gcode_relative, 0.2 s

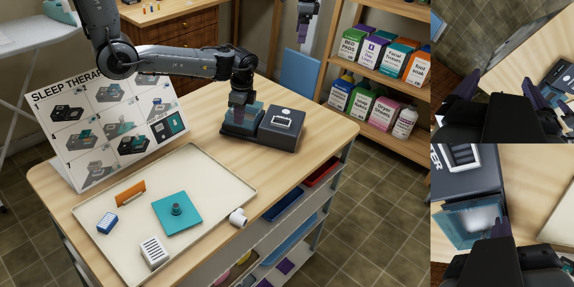R 368 -45 73, 0 0 -100, -24 -97 0, 2. L 557 319 226, 0 0 -100, 0 -100 0, 94. Base. Camera 416 -949 742, -10 75 -65, 99 15 1

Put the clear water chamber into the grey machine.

T1 G91 G1 X-0.1 Y0.0 Z1.0 A0.0 B0.0 C0.0 S26.3
